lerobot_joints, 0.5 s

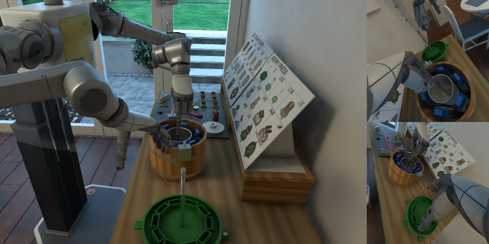R joints -11 89 12 131 97 -55 -11, 461 -409 1056, 0 0 -100, 68 73 0, 104, tips 9 -10 133, 25 112 135, 6 113 135, -11 113 131. L joints 66 29 -66 119 56 -67 31, 514 -121 1014, -1 0 -100, -34 94 0, 0, tips 17 -40 134, 17 -59 136, 7 -48 68, -11 -47 60. Torso joints 774. Base. Camera 637 -931 1463, -11 86 -50, 99 14 2
{"right_j1.pos": -10.7, "right_j2.pos": 88.8, "right_j3.pos": 12.2, "right_j4.pos": 131.2, "right_j5.pos": 97.1, "right_j6.pos": -55.5, "right_j7.pos": -11.0, "right_grip.pos": 100, "right_thumb_x.pos": 8.7, "right_thumb_y.pos": -10.1, "right_thumb_z.pos": 133.0, "right_index_x.pos": 24.9, "right_index_y.pos": 112.3, "right_index_z.pos": 134.9, "right_middle_x.pos": 6.5, "right_middle_y.pos": 112.7, "right_middle_z.pos": 135.3, "right_ring_x.pos": -11.4, "right_ring_y.pos": 113.2, "right_ring_z.pos": 131.3, "left_j1.pos": 66.4, "left_j2.pos": 28.7, "left_j3.pos": -66.4, "left_j4.pos": 118.5, "left_j5.pos": 56.4, "left_j6.pos": -66.7, "left_j7.pos": 30.5, "left_grip.pos": 0, "left_thumb_x.pos": 16.8, "left_thumb_y.pos": -40.2, "left_thumb_z.pos": 134.1, "left_index_x.pos": 17.4, "left_index_y.pos": -59.4, "left_index_z.pos": 135.8, "left_middle_x.pos": 6.6, "left_middle_y.pos": -48.5, "left_middle_z.pos": 68.0, "left_ring_x.pos": -10.6, "left_ring_y.pos": -46.9, "left_ring_z.pos": 60.2, "t1.pos": 774.1, "forward.pos": 0.0, "left.pos": 0.0, "turn_left.pos": 0.0}

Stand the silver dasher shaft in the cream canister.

{"right_j1.pos": -10.6, "right_j2.pos": 88.8, "right_j3.pos": 12.1, "right_j4.pos": 131.2, "right_j5.pos": 97.1, "right_j6.pos": -55.5, "right_j7.pos": -11.0, "right_grip.pos": 100, "right_thumb_x.pos": 8.8, "right_thumb_y.pos": -9.9, "right_thumb_z.pos": 133.1, "right_index_x.pos": 24.9, "right_index_y.pos": 112.2, "right_index_z.pos": 134.9, "right_middle_x.pos": 6.5, "right_middle_y.pos": 112.7, "right_middle_z.pos": 135.4, "right_ring_x.pos": -11.4, "right_ring_y.pos": 113.0, "right_ring_z.pos": 131.4, "left_j1.pos": 65.9, "left_j2.pos": 28.6, "left_j3.pos": -66.7, "left_j4.pos": 118.5, "left_j5.pos": 55.7, "left_j6.pos": -66.4, "left_j7.pos": 30.5, "left_grip.pos": 0, "left_thumb_x.pos": 18.8, "left_thumb_y.pos": -60.2, "left_thumb_z.pos": 127.1, "left_index_x.pos": 21.4, "left_index_y.pos": -39.1, "left_index_z.pos": 127.4, "left_middle_x.pos": 6.6, "left_middle_y.pos": -48.4, "left_middle_z.pos": 67.8, "left_ring_x.pos": -10.6, "left_ring_y.pos": -47.0, "left_ring_z.pos": 60.2, "t1.pos": 774.1, "forward.pos": 0.1, "left.pos": -0.2, "turn_left.pos": 0.0}
